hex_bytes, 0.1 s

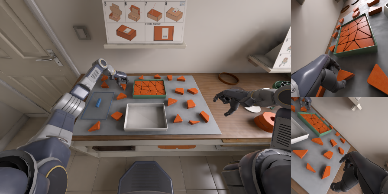R 377 404 275, 0 100 0, -18 0 98, 47, tips 15 4 125, 15 89 126, 6 44 74, -10 40 66, -22 39 60. L -175 537 578, 0 100 0, -84 0 -54, 20, tips 15 -21 124, 15 -68 125, 6 -44 73, -10 -40 65, -21 -39 58. Base. Head 0 50. Camera 578, 0 77 64, 100 0 0

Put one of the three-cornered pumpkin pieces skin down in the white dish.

80080080080080080082580080080080080080080080080080080080080080080080C7FE7A480B7EB800F2080B7ED7FE8008008008017FF7EB8008007F28077FF7F2800800800800800
